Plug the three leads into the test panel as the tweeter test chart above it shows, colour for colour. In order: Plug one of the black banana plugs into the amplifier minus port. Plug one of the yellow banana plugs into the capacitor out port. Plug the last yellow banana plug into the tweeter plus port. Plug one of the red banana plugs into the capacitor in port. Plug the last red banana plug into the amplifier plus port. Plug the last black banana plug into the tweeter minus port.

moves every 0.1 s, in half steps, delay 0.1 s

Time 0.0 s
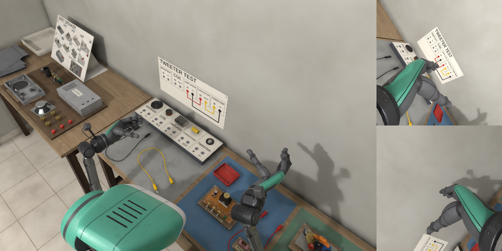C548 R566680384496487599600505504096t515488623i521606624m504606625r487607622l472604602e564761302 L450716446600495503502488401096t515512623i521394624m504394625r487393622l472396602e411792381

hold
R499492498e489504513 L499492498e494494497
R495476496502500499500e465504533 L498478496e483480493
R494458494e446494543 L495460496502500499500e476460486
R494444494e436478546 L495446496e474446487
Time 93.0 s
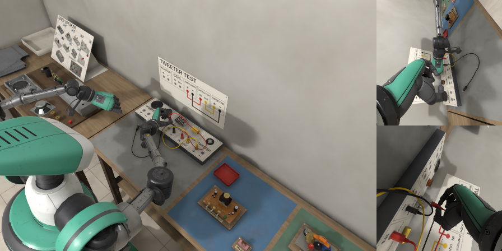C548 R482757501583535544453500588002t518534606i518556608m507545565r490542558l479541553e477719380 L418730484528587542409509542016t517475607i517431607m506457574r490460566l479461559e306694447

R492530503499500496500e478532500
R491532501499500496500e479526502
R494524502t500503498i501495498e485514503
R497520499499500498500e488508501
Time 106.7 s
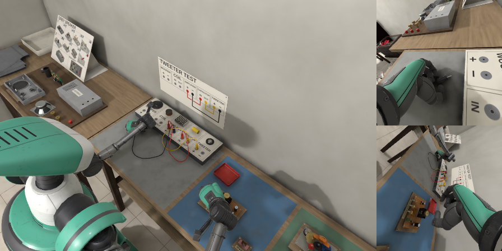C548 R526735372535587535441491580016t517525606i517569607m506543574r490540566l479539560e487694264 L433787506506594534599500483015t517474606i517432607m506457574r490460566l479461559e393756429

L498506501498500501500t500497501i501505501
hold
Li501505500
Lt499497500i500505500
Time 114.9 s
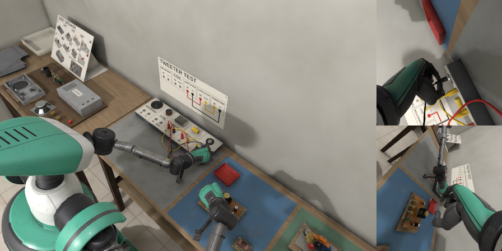C548 R526735372535587535441491580016t517525606i517569607m506543574r490540566l479539560e487694264 L522769460513533594401497515001t517466606i518444609m506455565r490458558l478459552e412731439

L498502501t502486492i503515490m500500501r500501500l501500500
Lt503477485i504522482m500500501
L497506499501500497500t504474482i506525479r500500501
L497508499t504473481i506526478m500500499r500499499
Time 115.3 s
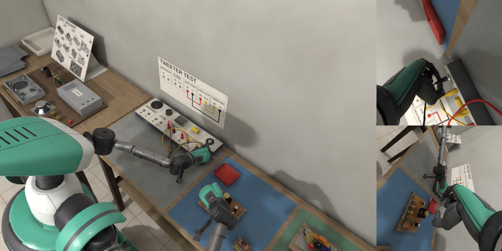C548 R526735372535587535441491580016t517525606i517569607m506543574r490540566l479539560e487694264 L522769460513533594401497515001t518466606i519444609m506456564r490458557l479458552e412731439

L497512499499500498500l500500499
L499512498499500498500
L498514497t505475482
L499516498
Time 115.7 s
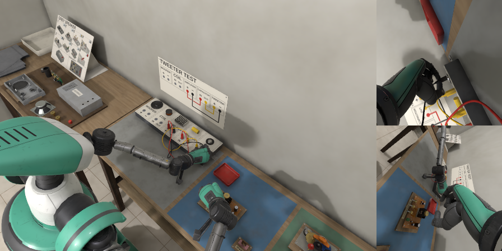C548 R526735372535587535441491580016t517525606i517569607m506543574r490540566l479539560e487694264 L521770460514532594401499515000t517464606i518443609m506456563r490457556l478458551e412732439

L499520498
L501524497
Lt505475483i507527476m500499499
L499516498
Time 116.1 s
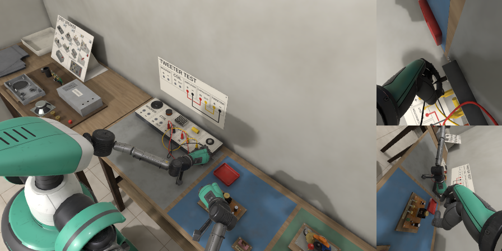C548 R525735372535587535441491580016t517525606i517569607m506543574r490540566l479539560e487694264 L521771460514532594401499515000t517464606i518443609m506456563r490457556l478458551e412732438

L499516498498500501500
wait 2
L501512497
L502506499
L502502499
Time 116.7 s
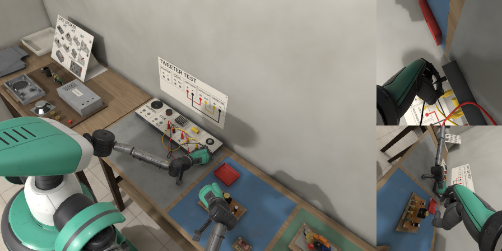C548 R525735372535587535441491580016t517525606i517569607m506543574r490540566l479539560e487694264 L521771460514532594401500515000t517464606i518443610m506455562r490457556l478458551e412732438

L502500499
L501498497
hold
hold
Lt505476485i507526478
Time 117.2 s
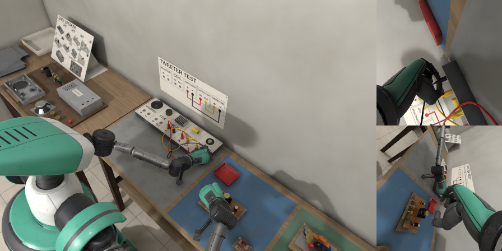C548 R526735373535587535441491580016t517525606i517569607m506543574r490540566l479539560e487694264 L521771460514532594401499515000t517464606i518443610m506455562r490457556l478458551e412732439

Lt502488494i503515491
Lt500501500i500501500
Li500499500
Lt500501499i500498499
Lt500502499i500497499
Lt500503499i500496499
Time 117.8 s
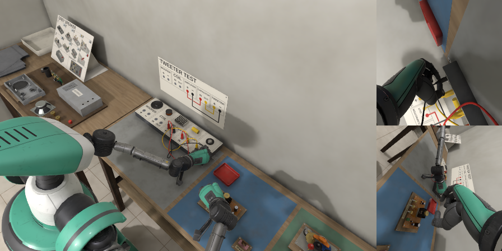C548 R526735372535587535441491580016t517525606i517569607m506543574r490540566l479539560e487694264 L521771460514532594401499515003t517466606i518442609m506455562r490457556l478458551e412732439

Lt500509500i499490499m500501505r500502504l501502502
Lt499512502i498487499m500501506r500501504l500502505
Lt499512502i498487499m500500506r500503504l500501504
Lt499507500m500500506r500501505l500501503
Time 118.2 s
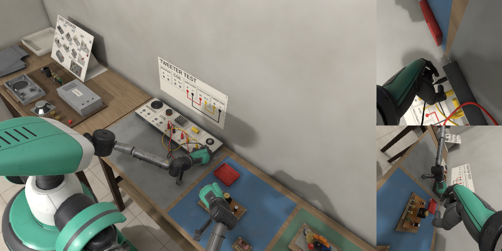C548 R526735372535587535441491580016t517525606i517569607m506543574r490540566l479539560e487694264 L521771460514533594401499515018t517476607i517431608m506456567r490459560l478460554e412732439

Lm500501505r500501505
Lm500501504l500500502
Lm500501503l501500502
L499500498r500500502
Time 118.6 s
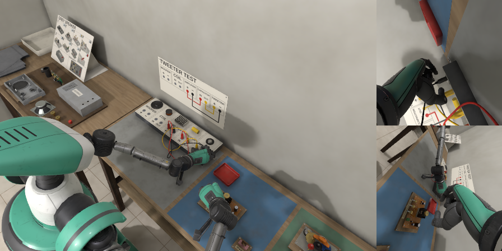C548 R526735372535587535441491580016t517525606i517569607m506543574r490540566l479539560e487694264 L521771460514533594401499515025t516481606i516425608m506456573r490460565l478461557e412732439

L499498491m500500501l500500502
L498496482r500500501l500500502
L497488473
L494480470
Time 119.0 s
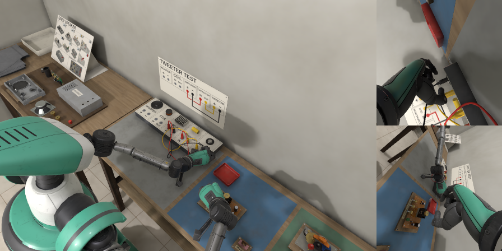C548 R526735372535587535441491580016t517525606i517569607m506543574r490540566l479539560e487694264 L521771458514533594401499515025t516481606i516425608m506457574r490460566l478461559e412733438

L495466467
L494454470
L496446472e506482508
L496444472e507480507
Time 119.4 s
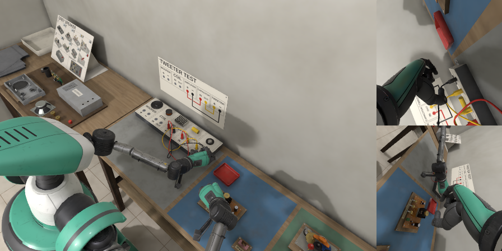C548 R526735372535587535441491580016t517525606i517569607m506543574r490540566l479539560e487694264 L520763451514533594401499515025t516481606i516425608m506457574r490460566l479461559e412732439

L491446461e506484506
L482452447
L474462436
L469472429
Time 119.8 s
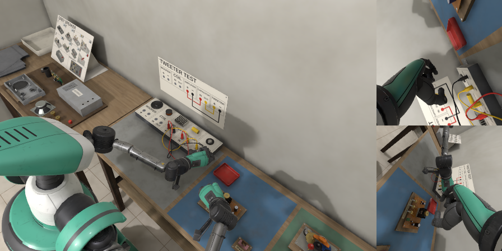C548 R526735372535587535441491580016t517525606i517569607m506543574r490540566l479539560e487694264 L518754444514533593401499515025t516481606i516425608m506457574r490460566l479461559e413729440

L467488426
L468500423
L477506443500498500500
L488502472
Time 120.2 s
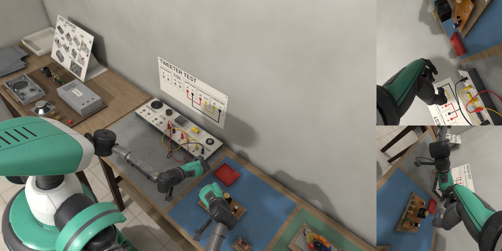C548 R526735372535587535441491580016t517525606i517569607m506543574r490540566l479539560e487694264 L511751427514533593401499515025t516481606i516425608m506457574r490460566l479461559e413731438

hold
hold
hold
hold
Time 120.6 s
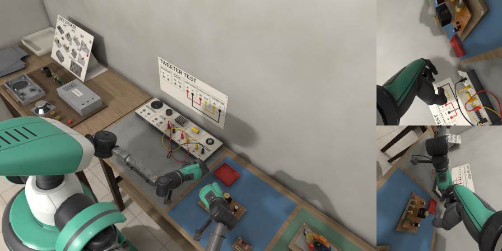C548 R526735373535587535441491580016t517525606i517569607m506543574r490540566l479539560e487694264 L510751426513533594401499514025t516481606i516425608m506457574r490460566l479461559e414732436

hold
hold
hold
hold
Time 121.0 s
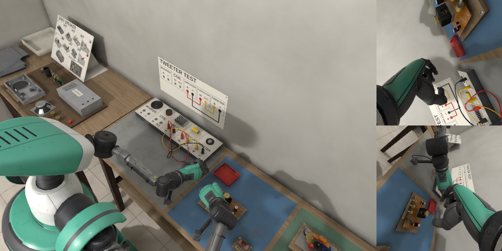C548 R526735372535587535441491580016t517525606i517569607m506543574r490540566l479539560e487694264 L510751426513533594401499514025t516481606i516425608m506457574r490460566l479461559e414732436

done
